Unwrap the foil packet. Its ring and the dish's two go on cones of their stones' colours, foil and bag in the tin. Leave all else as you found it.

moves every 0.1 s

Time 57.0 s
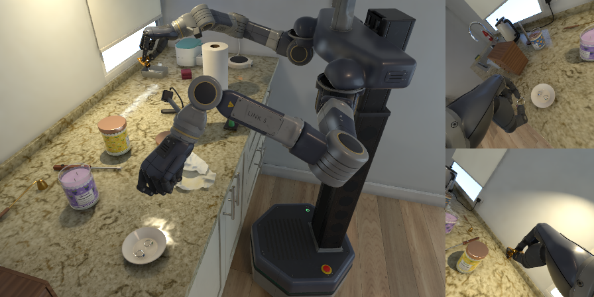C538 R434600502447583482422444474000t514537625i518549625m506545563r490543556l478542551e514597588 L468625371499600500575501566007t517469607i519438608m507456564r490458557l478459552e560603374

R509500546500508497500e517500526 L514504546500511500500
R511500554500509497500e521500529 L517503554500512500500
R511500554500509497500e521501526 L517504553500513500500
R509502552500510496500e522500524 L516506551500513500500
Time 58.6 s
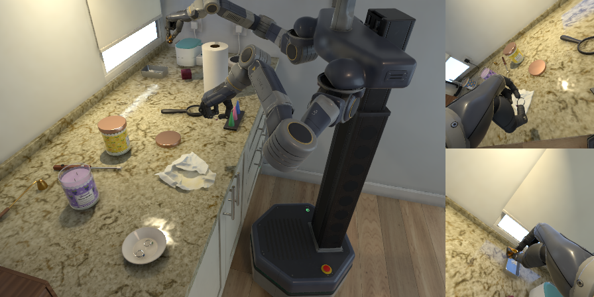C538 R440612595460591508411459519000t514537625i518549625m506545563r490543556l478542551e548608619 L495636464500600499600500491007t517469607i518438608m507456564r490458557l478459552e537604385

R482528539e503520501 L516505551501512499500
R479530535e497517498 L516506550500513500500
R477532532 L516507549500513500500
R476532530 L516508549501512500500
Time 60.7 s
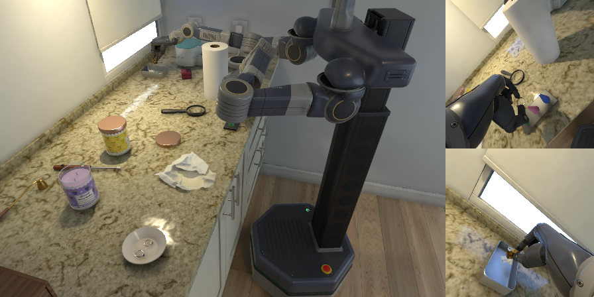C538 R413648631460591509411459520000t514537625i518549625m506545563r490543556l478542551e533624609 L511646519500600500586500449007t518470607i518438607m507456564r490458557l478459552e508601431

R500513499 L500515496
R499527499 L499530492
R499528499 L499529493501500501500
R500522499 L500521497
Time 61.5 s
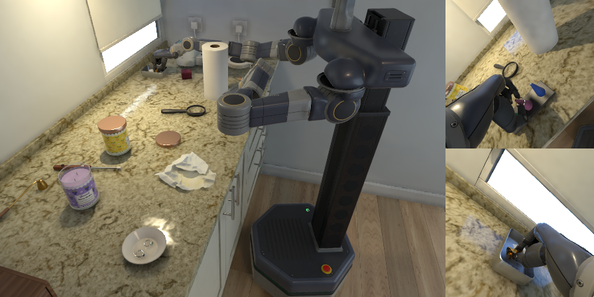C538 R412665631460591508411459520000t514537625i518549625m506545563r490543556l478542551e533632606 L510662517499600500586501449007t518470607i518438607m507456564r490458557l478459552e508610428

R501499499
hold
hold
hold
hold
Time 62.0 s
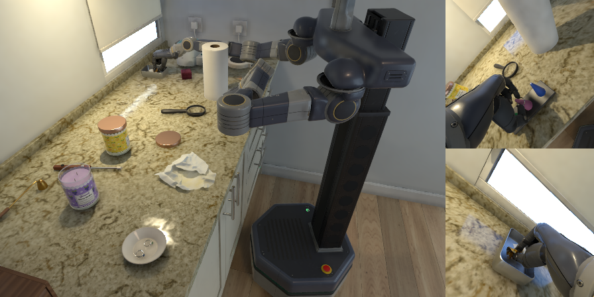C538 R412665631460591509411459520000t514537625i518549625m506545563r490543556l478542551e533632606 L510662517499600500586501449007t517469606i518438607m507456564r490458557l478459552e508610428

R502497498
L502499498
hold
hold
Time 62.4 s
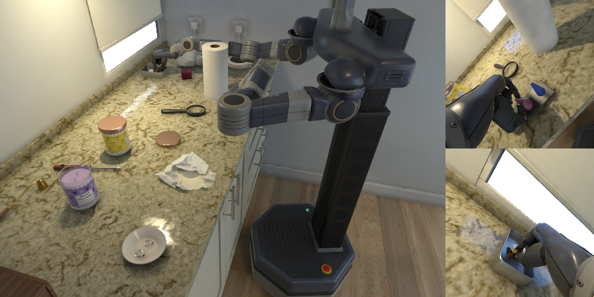C538 R412665631460591509411459520000t514537625i518549625m506545563r490543556l478542551e533632606 L510662517499600500586501449007t517469606i518438607m507456564r490458557l478459552e508610428

hold
Rt502517494i501487494m500500501r499500501l500500501 Lt500499499i501502499
Rt502505498i500499499m500499505r500499504l501498502 Lt500500501i500501500
Rt502493499i499514500m500498508r500498508l501497507 Lt500502500i500498500
Rt502488500i499517500m500500506r500499506l501498507 Lt500504501i499497500
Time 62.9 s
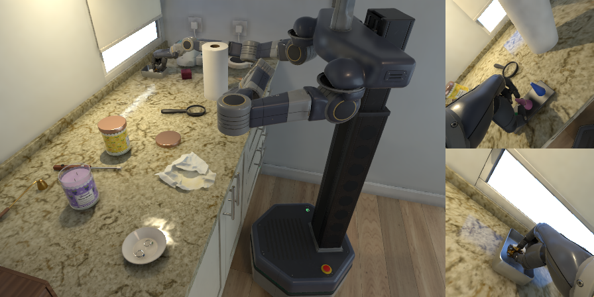C538 R412665631460591509411459520000t515535624i516556625m506543569r490541562l479539556e533632606 L510662517499600500586501449009t517471607i518437607m507456564r490458557l478459552e508610428

Rt501487500i498517500m500501504r500499503 Lt500506500i499493500m500500502r500501502l500501501
Rt500493500i499509500m500501503r500500502l500500502 Lm500501506r500500503l500500503
Ri499502500r500500502l500500501 Li499496500m500501507r500501504l501502505
Rm500500502r500500502l500500501 Lm500500506r500501502l500501503
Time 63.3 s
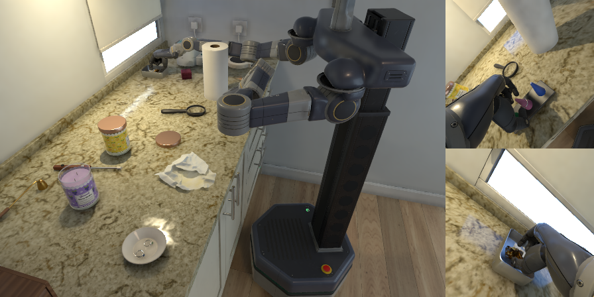C538 R412665631460591509411459520016t515526624i515569625m506544572r490541564l479539559e533632606 L510662517499600500586501449017t517476607i517431607m507457569r490458560l478459555e508610428

Lm500500504r499500502
Rm500500502r500499501 Lm500500503r499500502l500500502
L501488499500499500500r500500502
L500466498500497500500r500500502
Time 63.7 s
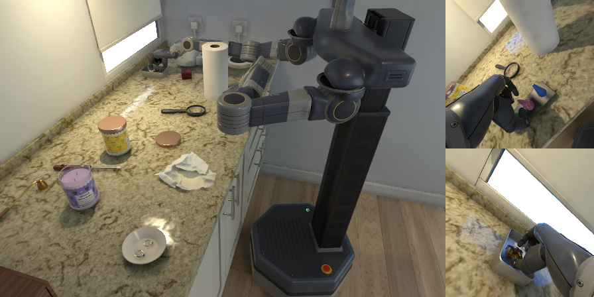C538 R412665631460591509411459520016t515526624i515568625m506544574r490540566l479539559e533632606 L510658517500600500587501450017t517476607i517430607m506457574r490459563l478460558e508609428

L497458490500492500500r500500502l501500501e502476498
L492468476500488500500r500500502e505481484
R502491498 L487482463500485500500e509490474
R502479498e500488504 L484493455500482500500r500501501e512497467
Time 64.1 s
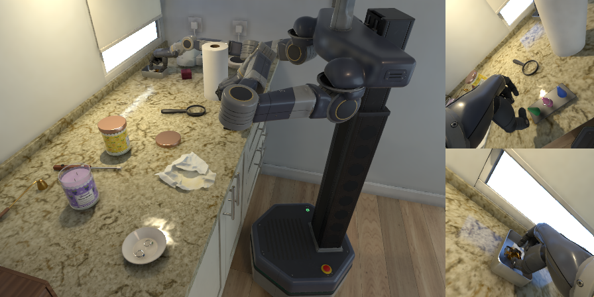C538 R413662631460591508411459520016t515525624i515568625m506544574r490540566l479539559e533632606 L505646505499600500595501468017t517476607i517430607m506457574r490459565l479460559e511602422

R503470498 L482498451500482499500r500501501e515502464
R505469499 L482499451500482499500e517503464
R513470500 L482499451499482500500e519500466
R524468500 L482500452499482501500e520502468
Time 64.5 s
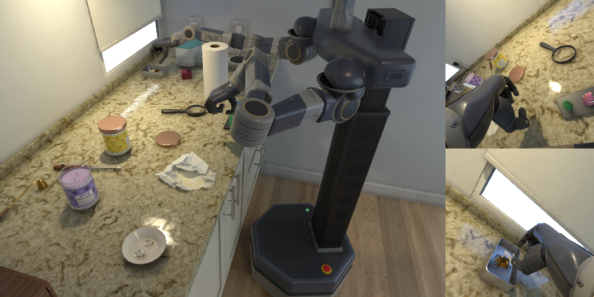C538 R416649631460591509411459520016t515525624i515568625m506544574r490540566l479539560e536625610 L497646483500600500600500496017t517476607i517430607m506457574r490460566l479460559e518602405

R534470501 L482500452500481500500e522503468
R539471501 L482499451500481500500e523502471
R541473501 L482499451499482500500e522501476
R542474501 L481500451499482500500e522502477
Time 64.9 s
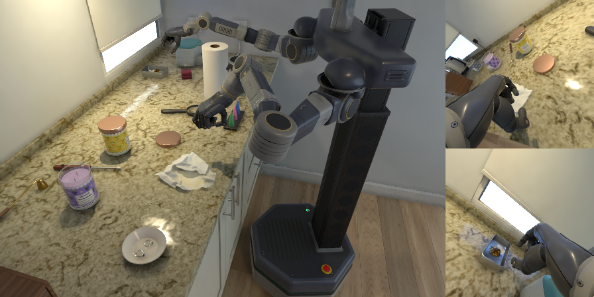C538 R433637632460591509411459520016t515525624i515568625m506544574r490540566l479539560e550624619 L489646462500600500597500525017t517476607i517430607m506457574r490460566l479460559e529603392

R542475501 L481500451500482500500e522502480
R541474501 L482500451500482501500e521501483
R541474501 L482499451499481501500
R542474501 L482499452499481500500
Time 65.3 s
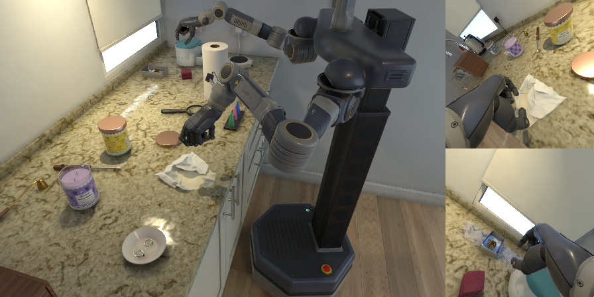C538 R449627633460591509411459520016t515525624i515568625m506544574r490540566l479539560e565622624 L481646442500600500588500548017t517476607i517430607m506457574r490460566l479460559e538604384

R533480501 L481500452500482500500e513500491
R515490500 L481500451500482500500e511499493
R503498499 L481499451499482500500e508498495
L481500452499482501500e505499497
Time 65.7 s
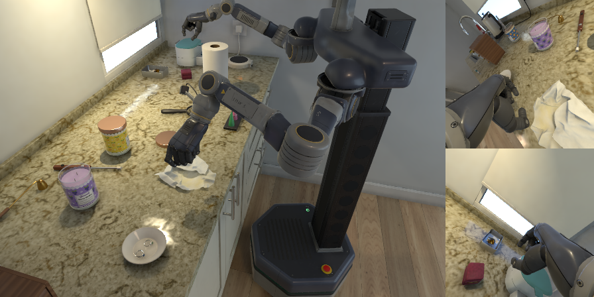C538 R458622633460591509411459520016t515525624i515568625m506544574r490540566l479539560e571621625 L471646418501600500568500573017t517476607i517430607m506457574r490460566l479460559e543604381

L482499452500482501500e502500499
L483499452500482500500e500500500
L483500452499482500500e495499503
L482501453499482501500e492499505
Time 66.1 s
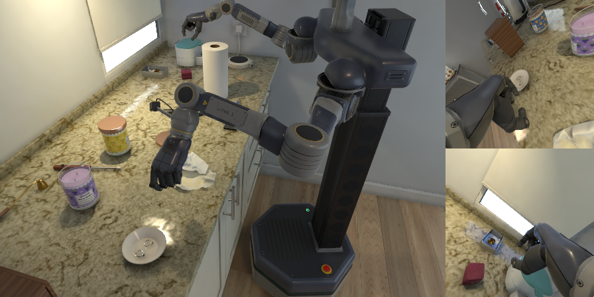C538 R458622633460591509411459520016t515525624i515568625m506544574r490540566l479539560e571621625 L463646396501600500545500589017t517476607i517430607m506457574r490460566l479460559e544604381

L482505453500482501500e490502506
L482510453499483500500e487506508
L482515454499485500500e484508510
L483519455499486501500e484509511
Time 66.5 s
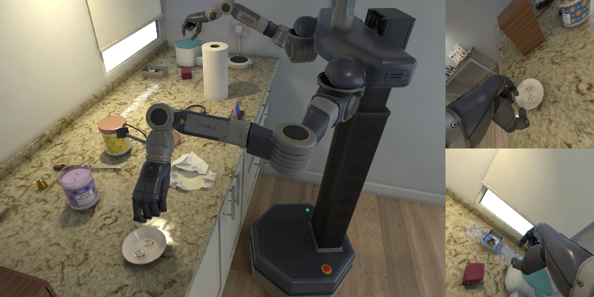C538 R457622633460591509411459520016t515525624i515568625m506544574r490540566l479539560e571621625 L455651375501600500521500598017t517476607i517430607m506457574r490460566l479460559e538606384

L488516466499489501500e485507511
L495507485
hold
L501498501500500501500
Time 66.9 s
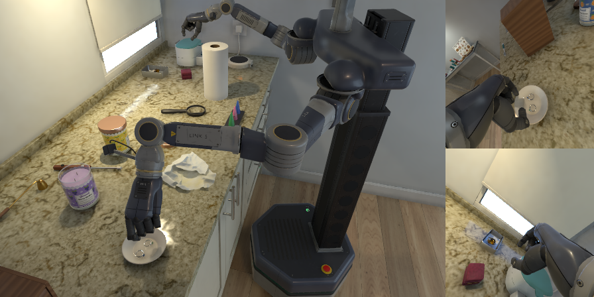C538 R457622633460591509411459520016t515525624i515568625m506544574r490540566l479539560e571622625 L453654369501600500514500599017t517476607i517430607m506457574r490460566l479460559e535607387

hold
L501500500
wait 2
R501500500 L501500501
hold
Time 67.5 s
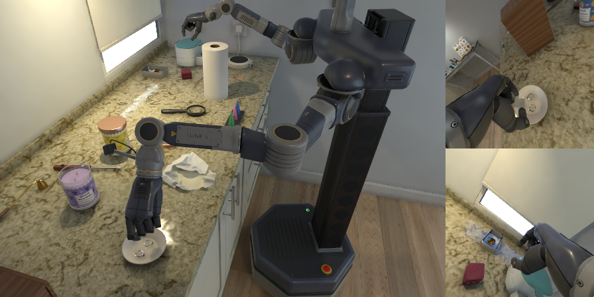C538 R457622633460591509411459520016t515525624i515568625m506544574r490540566l479539560e571622625 L452655369500600500514500599017t517476607i517430607m506457574r490460566l479460559e535608387

hold
R501499500
hold
Li500499501
Lt500502503i499496506
Lt500511513i498485515
Lt500524517i498473516
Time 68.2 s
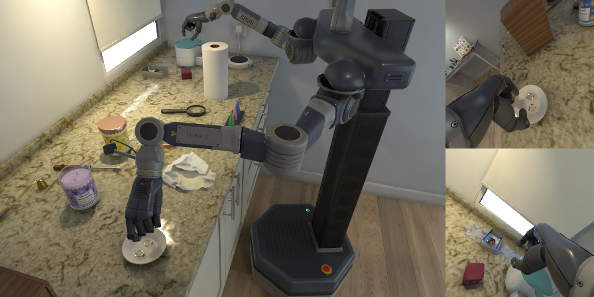C538 R457622634460591509411459520016t515525624i515568625m506544574r490540566l479539560e571622625 L452655369500600500514500599024t518479612i516424616m506457574r490460566l479460559e535608387

Lt499530512i500471508
Lt500524503
Lt498513499
Li500498500
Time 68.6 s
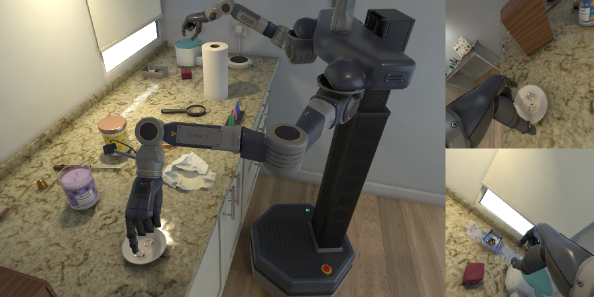C538 R457622634460591509411459520016t515525624i515568625m506544574r490540566l479539560e571622625 L452655369500600500514500599069t517511624i515395624m506457574r490460566l479460559e535608387

hold
hold
hold
L501503500500499500500t500494502i500503501
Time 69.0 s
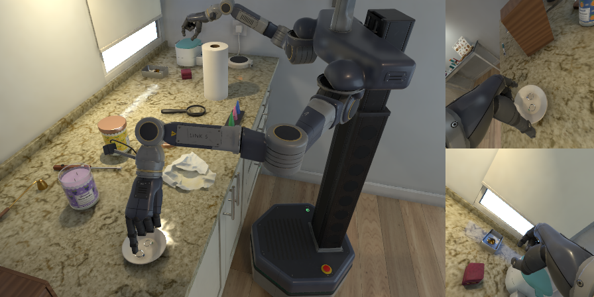C538 R457622634460591509411459520016t515525624i515568625m506544574r490540566l479539560e571622625 L452655369500600500514500599071t515512623i515395624m506457574r490460566l479460559e535608387

L501507499500498500500t500485502i500511502
L501508499500497500500i500511501
L501508500500497500500t500491499i500513500
L501509500500497500500t500493499i500511500
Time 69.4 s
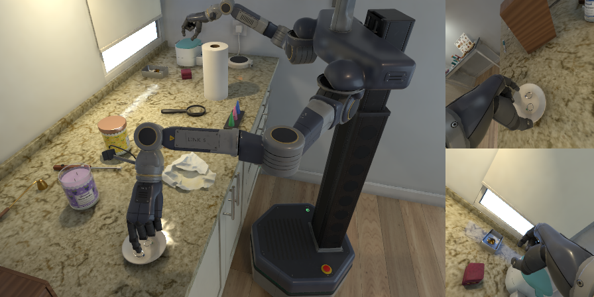C538 R457622634460591509411459520016t515525624i515568625m506544574r490540566l479539560e571622625 L452659369500600500509500600048t516496625i515410625m506457574r490460566l479460559e534609387

L501509500t500490499i500512500
L502508500500498500500t500487500i500512500
L502508499500497501500t500488500i500512500
L501509499500497501500t500490500i500512500
